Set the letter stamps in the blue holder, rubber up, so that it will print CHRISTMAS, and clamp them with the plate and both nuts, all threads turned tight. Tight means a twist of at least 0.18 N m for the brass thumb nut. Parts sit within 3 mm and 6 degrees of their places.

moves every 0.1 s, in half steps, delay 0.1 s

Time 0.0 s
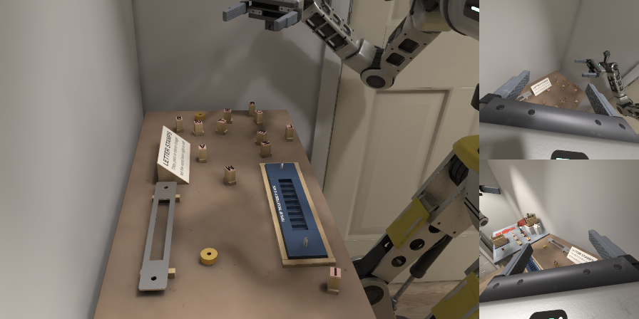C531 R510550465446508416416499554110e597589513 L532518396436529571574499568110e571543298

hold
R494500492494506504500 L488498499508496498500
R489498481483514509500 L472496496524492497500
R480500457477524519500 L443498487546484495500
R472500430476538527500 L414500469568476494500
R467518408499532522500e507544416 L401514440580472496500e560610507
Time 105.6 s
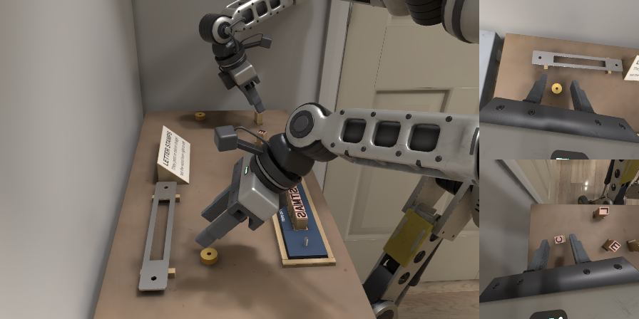C531 R518608486544588516534500406040e551535514 L494601366435576504507500600046e581539317

R502522500
R500510500
R500504500500502500474
hold
hold
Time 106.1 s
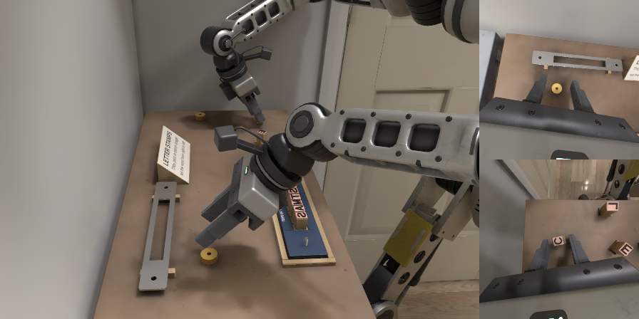C531 R518612486545588516533500406017e550536513 L494601366435576504507500600046e581539317

hold
R500496500
R500480500
R500460500
R503440490500506500500
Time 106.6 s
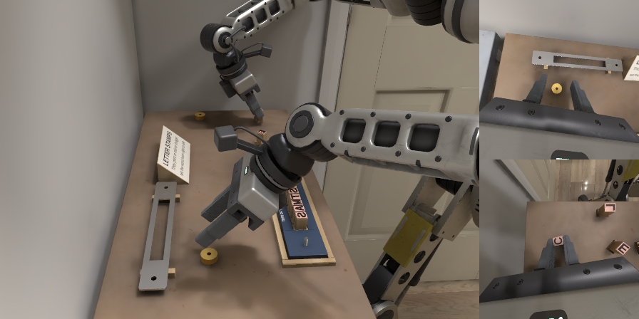C531 R518608486544588516533500406017e551535514 L494601366435576504507500600046e581539317

R505430476500518500500
R511446447500540500500
R519472417500562500500
R520490399500574500500
R520498395500578500500
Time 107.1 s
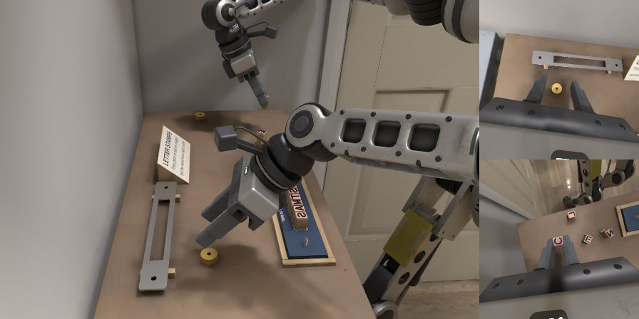C531 R522596470546589497492500400017e552533515 L494601366435576504507500600046e581539317

R518500395498580500500
R516500395498580500500
R516500395498580500500
R514502395498580500500
R514502397498582500500
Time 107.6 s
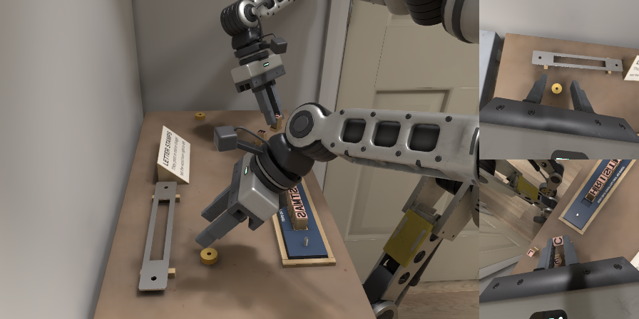C531 R526596442532589466427500431017e553532515 L494601366435576504507500600046e581539317

R512504398500580500500
R509512404500576500500
R509520414498568500500
R507518442498548500500
R504512470498526500500
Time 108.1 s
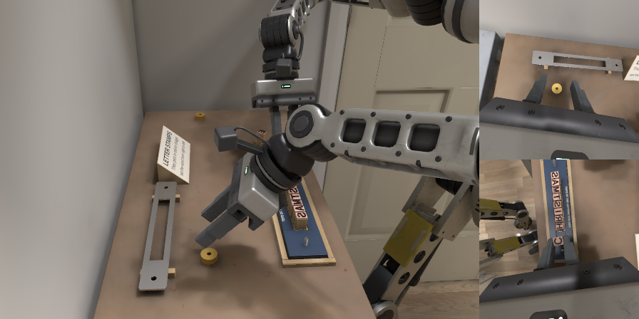C531 R529600418505589454401500489017e548538512 L494601366435576504507500600046e581539317

R501506488
hold
hold
hold
R500504502
R498510502
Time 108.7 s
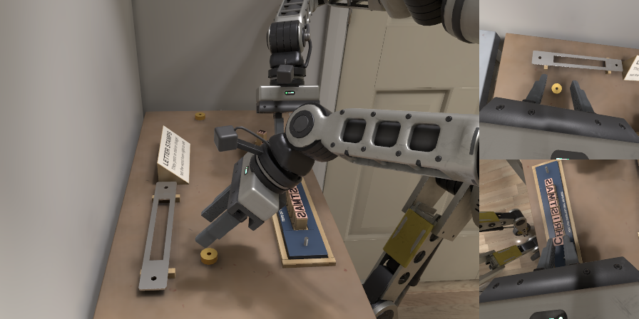C531 R529601417504588453400500491017e547539511 L494601366435576504507500600046e581539317

R498524502
R500536500
R502538500
R500530500
R500522500
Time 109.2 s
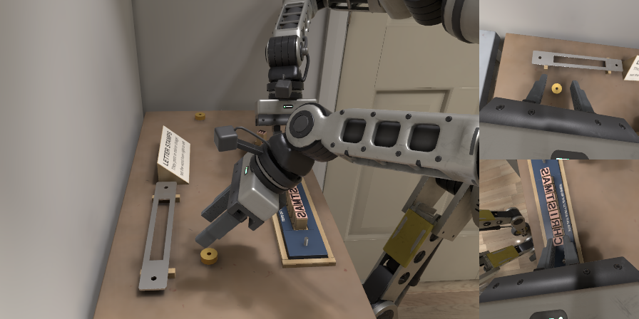C531 R529609417504588453400500491017e547542510 L494601366435576504507500600046e581539317

R500516500
hold
R500502500
hold
hold
R500500500500500500511
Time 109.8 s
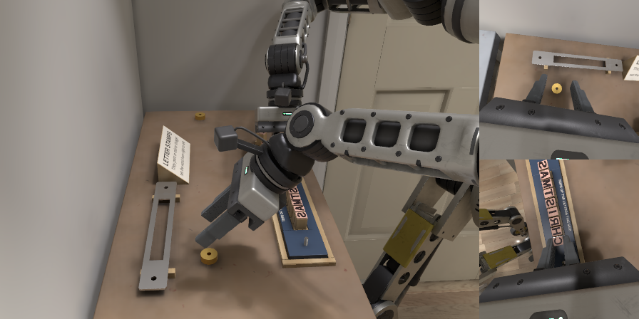C531 R529611418504588453400500491020e546543510 L494601366435576504507500600046e581539317

hold
hold
hold
R500492500
R500478500
R498460498
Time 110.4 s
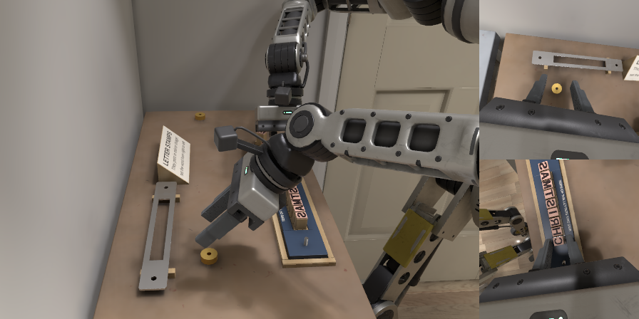C531 R529609417504588453400500491028e547542510 L494601366435576504507500600046e581539317

R494444496
R477450485496500500532
R450472465490500499500
R425492446486500499500
R411500437486500499500
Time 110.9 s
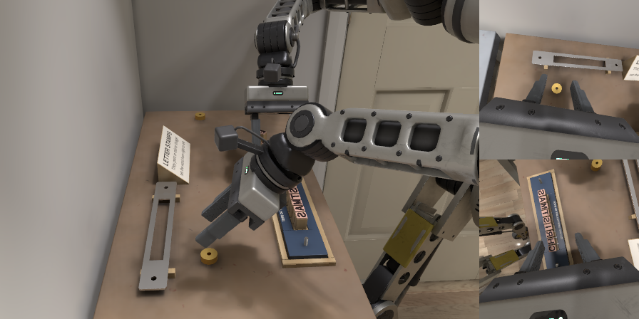C531 R519599410504585448400500491060e543545506 L494601366435576504507500600046e581539317

R406502433484500499500
R404504433484502499500
R404504433484502499500
R404504433484500499500e460530422
R404504433484500499500
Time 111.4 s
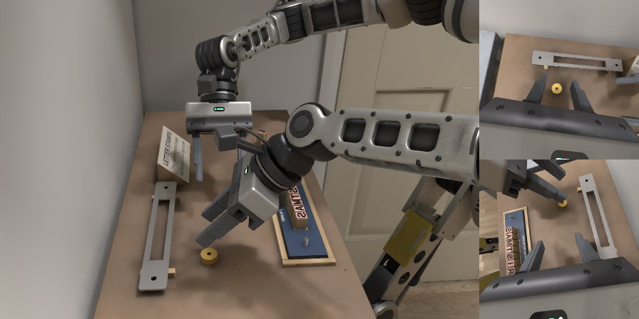C531 R494600392506577436400501491060e531557487 L494601366435576504507500600046e581539317

R404504433484502501500
R417504443486502501500
R440502459490502501500
R465502476494502502500
R484500491
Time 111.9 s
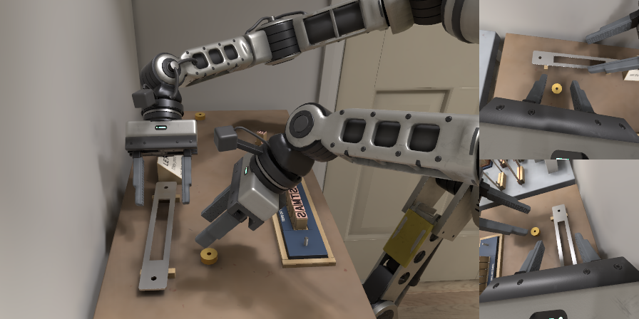C531 R475601379506569428400500492060e525561467 L494601366435576504507500600046e581539317

hold
hold
R500502500500500500500
R500502500
hold
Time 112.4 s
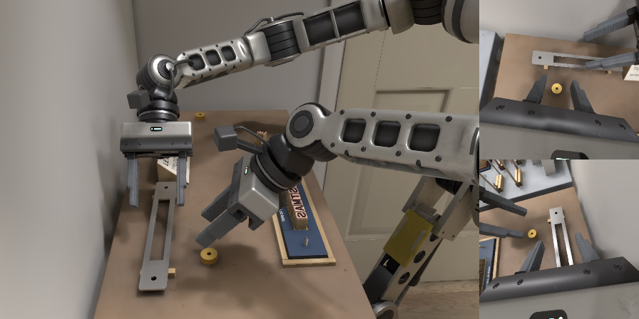C531 R475601379506569428400500492060e525561467 L494601366435576504507500600046e581539317

R500506502
R500518502
R500534502
R500546502
R500544502
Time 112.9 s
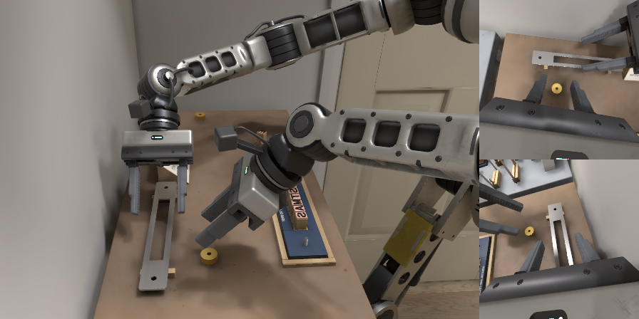C531 R475607379506569428400500492060e526563466 L494601366435576504507500600046e581539317

R502532500
R500516500
R500508502
R500502500500500500470
R500500500
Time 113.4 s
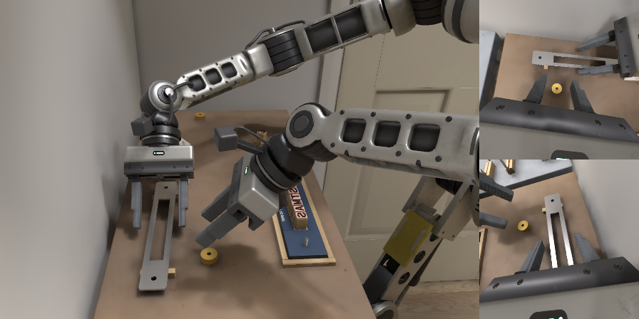C531 R475612379506569428400500492049e527565465 L494601366435576504507500600046e581539317

hold
hold
R500490500
R500472500500500500493
R510452505
R531438512
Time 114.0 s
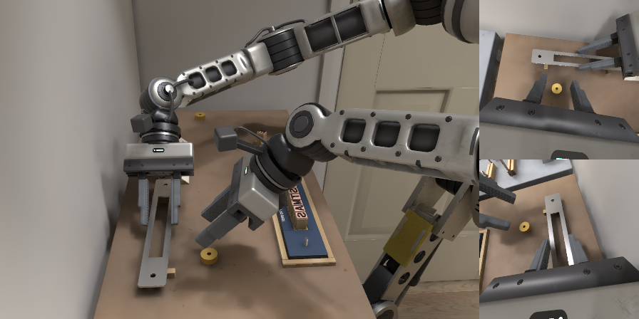C531 R475608379506569428400500492037e526563467 L494601366435576504507500600046e581539317

R559446519
R587472529
R604494536
R612500536
R618500535
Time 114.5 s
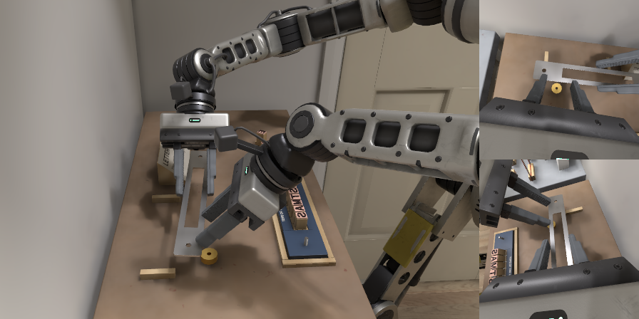C531 R495599387505569428400499493037e533559489 L494601366435576505507500600046e581539317

R612500536
R610504536
R608510534
R591512529
R561512519
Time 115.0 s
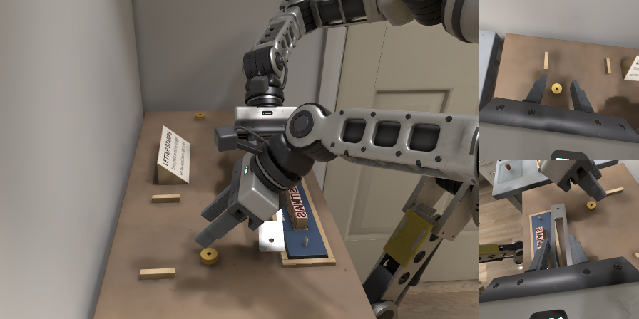C531 R524601396505569428400500492037e543551505 L494601366435576505507500600046e581539317

R532510510
R518506503500496498500
hold
hold
R498500500
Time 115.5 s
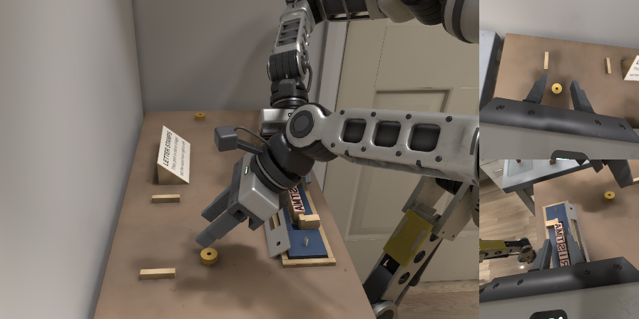C531 R531602398506569428400500492030e545549507 L494601366435576504507500600046e581539317

hold
hold
R490502499501500488485
R476502501503500474500
R462502500504500460500
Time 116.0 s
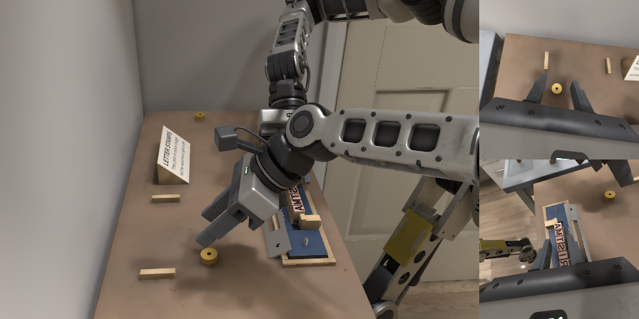C531 R528603399512569428401509492015e543551505 L494601366435576504507500600046e581539317

R456502500505500452500
R460502500503500454500
R470504500502500464500
R486512499501500480500
R502520500
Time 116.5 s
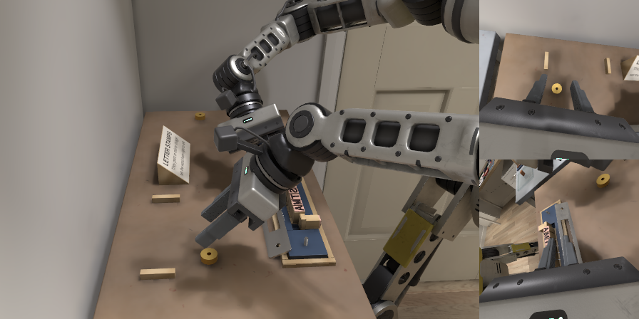C531 R519604399535562430410542492015e539558497 L494601366435576504507500600046e581539317

R512528501
R512530503
R510524501500500500500
R508516500
R506512500
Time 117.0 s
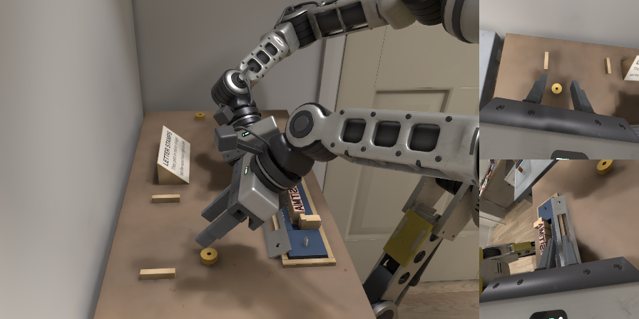C531 R522610399536562430410543492015e540560497 L494601366435576504507500600046e581539317

R504508500
R502504500
R500502500500500500485
hold
hold
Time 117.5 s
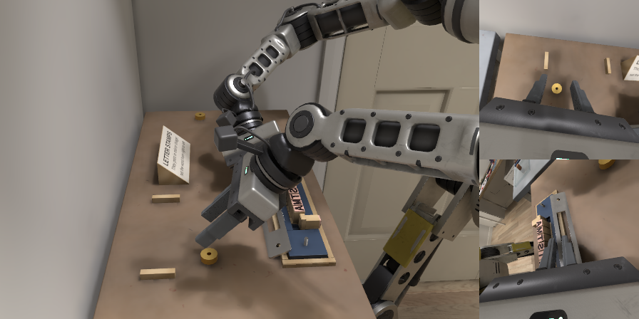C531 R523611399536562430410543492008e540560497 L494601366435576504507500600046e581539317

hold
R500498500
R498494500500500506500
R498486500499500512500
R496478500499500520500
R490474503497500524500
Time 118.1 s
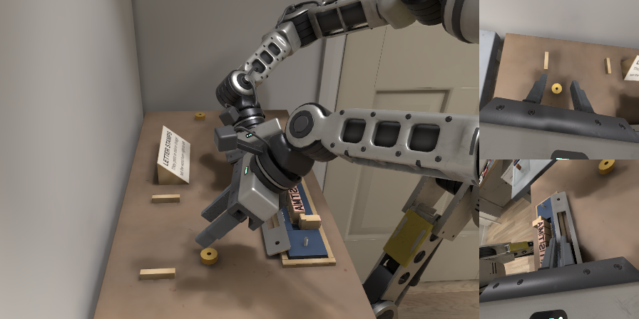C531 R522608399529565430406533492008e540558499 L494601366435576504507500600046e581539317

R477480517497500526500
R464492530499500526500
R452500543499500526500
R445504551497500526500
R447506551497500524500
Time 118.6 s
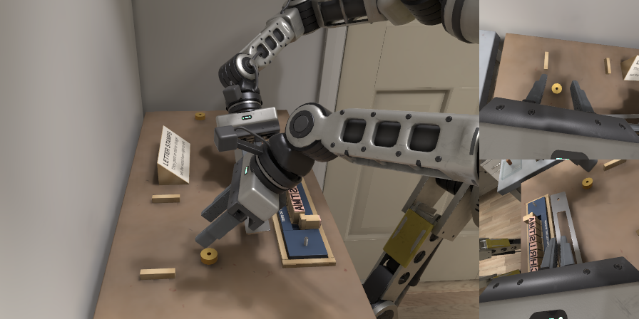C531 R512607408514568428401511491008e544552505 L494601366435576505507500600046e581539317

R454508543499500522500
R468514528499500514500
R485518513500500506500
R496520504
R500514500
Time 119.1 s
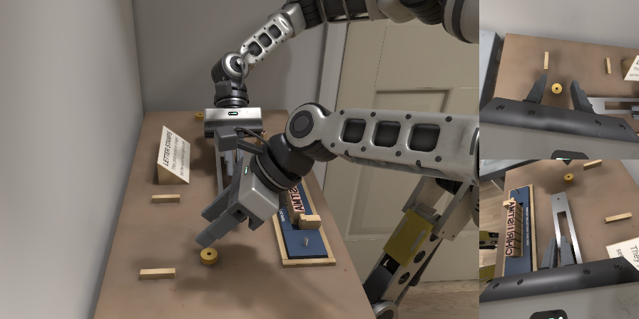C531 R505610414507569427400500491008e545551507 L494601366435576504507500600046e581539317

R500508500
hold
hold
hold
R500498498500500502500
L504500502
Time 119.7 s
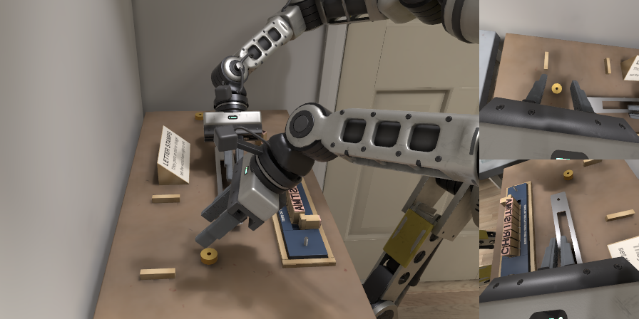C531 R505611414507569428400500491008e545551506 L494601366435576504507500600046e581539317

R500502500 L518500507500498502500
R500506502 L539500514500496502494
R500510500 L569500528500492502500
R500512500 L592500537500490504500
R502512500 L604500542500490506500e511508485
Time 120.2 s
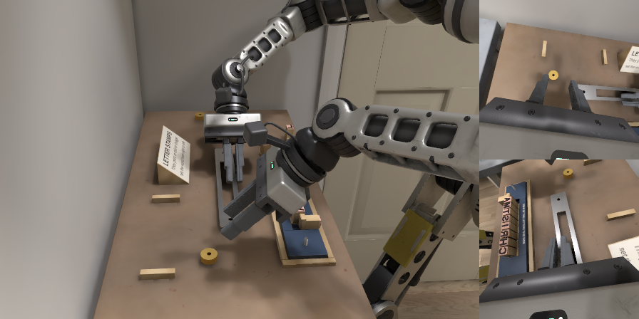C531 R505614414506569428400500491008e545552506 L510601373432574501501500600040e584541314

R502510500 L606500542500490504500e504512496
R500506500 L604500542500488504500e498518508
R500502500500500500510 L600500542500488504500e493522516
R500500500500500500508 L578500532500492504500e493520518
L551502521500496502500e493512518
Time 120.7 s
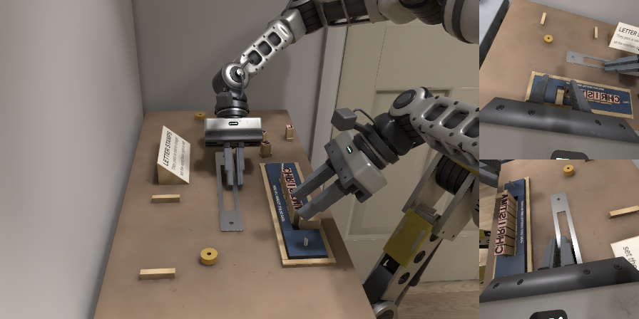C531 R505615414506569427400500491017e545553506 L533601382430571495493500600040e583545315

R500494500 L524502509500498500500e495506510
R498486500500500500540
R496480500502500500540
R496476500502500500530 L500500500
R492464500502500500500
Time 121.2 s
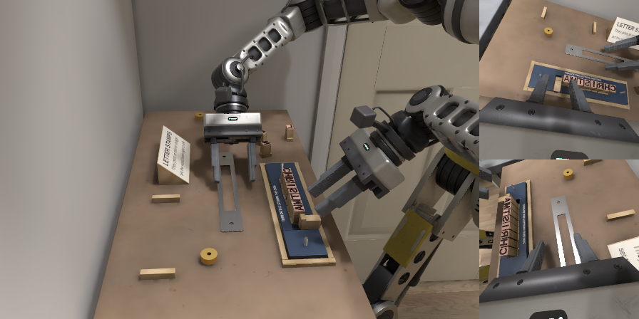C531 R504611414506569428400500491060e545551506 L537601383430571494492500600040e583546316

R486454501504500500500
R484456501
R486464499502500500500
R492478500502500500500
hold
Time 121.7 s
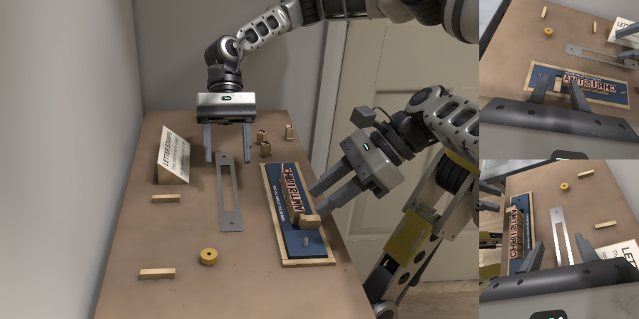C531 R501601414506571430400500491060e544549506 L537601383430571494492500600040e583546316

hold
hold
L500512502
L500526502
L500540502
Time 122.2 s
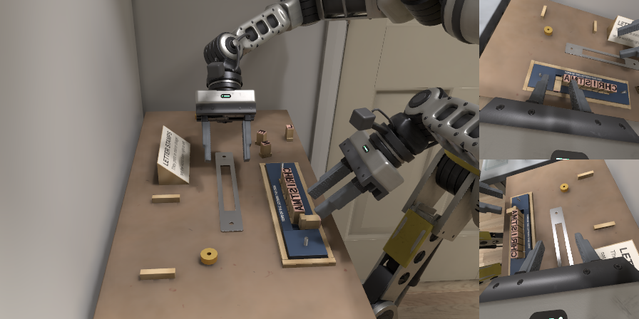C531 R501601414506571430400500491060e544549506 L537603384430571494492500600040e583548317

L500544502
L502534502
L500520500
hold
L500502500500500500472
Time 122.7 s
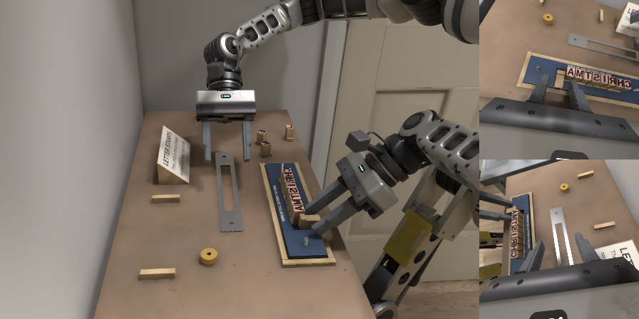C531 R501601414506571430400500491060e544549506 L537611384430571495492500600035e584552318

L500500500
hold
hold
L500496500
L500480500
L500460498500498500500e494474498
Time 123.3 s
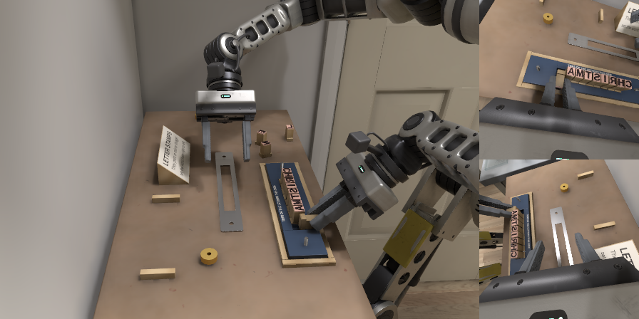C531 R501601414506571430400500491060e544549506 L537610384430571494492500600014e584552318

L498444498500496496500e492464498
L494436496500492492500e492464500
R500500500 L489458489503476476500e487474511
L483484481508460460500
L479500479515450453500
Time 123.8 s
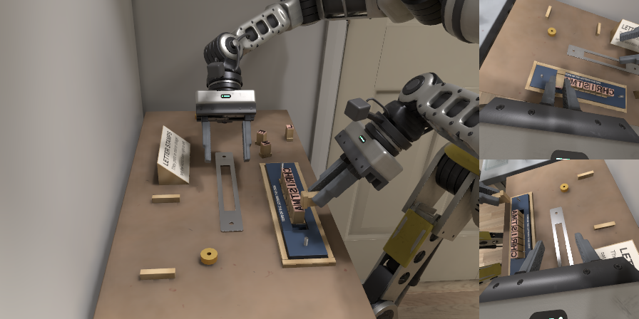C531 R501601414506571430400500491060e544549506 L535598382440579487479500598014e581544319

L481506481521446449500
L481506481525446449500
L479504485531446454500
L477504487534444458500
L476502491540444460500
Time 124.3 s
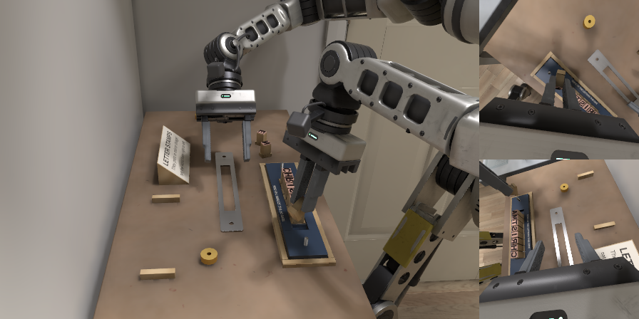C531 R501601414506571430400500491060e544549506 L529599377489599491434499575014e579548325

L472500490544444466500
L470500492546444470500
L466498494549446477500
L464496494551446481500
L462494492553444487500
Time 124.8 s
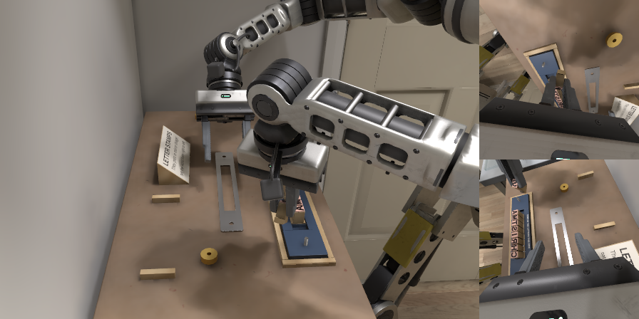C531 R501601414506571430400500491060e544549506 L521598375511593535405499532014e581555326

L460494494552446493500
L464506494544456496500
L474520495532468500500
L486542497518484501500
L494556498
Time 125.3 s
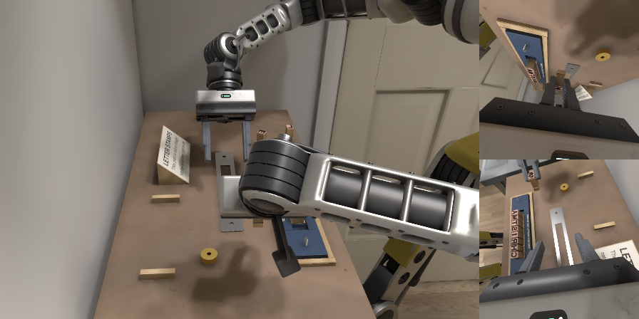C531 R501601414506571430400500491060e544549506 L513601374495571570400500492014e587565322

L500552502
L500540500
L500524500
L500514500
hold
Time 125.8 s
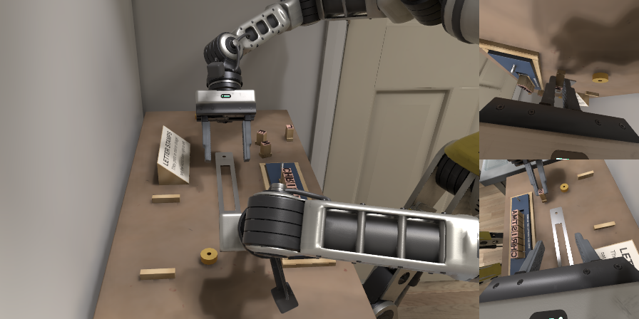C531 R501601414506571430400500491060e544549506 L512611374494571571400500492014e587567325

L500502500
hold
hold
L500502500500498500520
hold
hold
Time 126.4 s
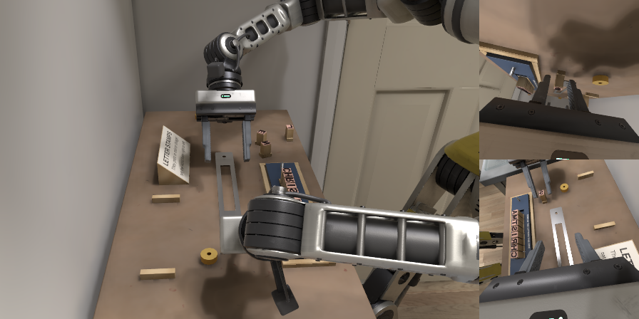C531 R501601414506571430400500491060e544549506 L512612374494570571400500491034e587568325

hold
L500490500
L500476500
L500458500
L500442500498502500500
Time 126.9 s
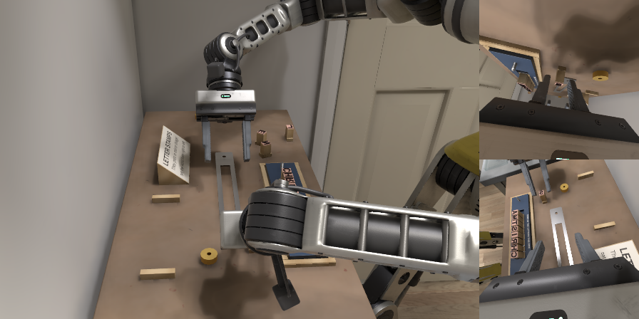C531 R501601414506571430400500491060e544549506 L512607374494571571400500491034e587566323

L502444500490510499506
L506464498478524499500
L510488499466538502500
L512504499454550505500
L510510495447556511500
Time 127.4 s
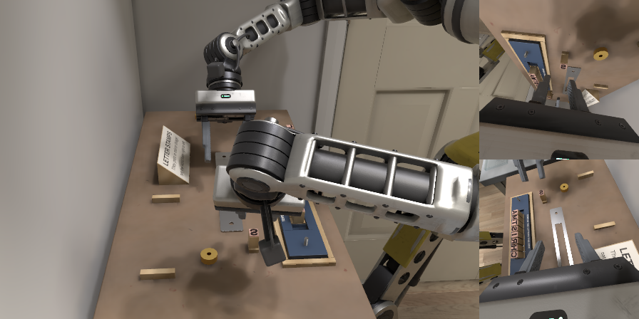C531 R501601414506571430400500491060e544549506 L514600373509586551402499518034e580555328

L506508492449558515500
L504506492451558521500
L500506494452558527500
L498504496456556532500
L496504498462556536500
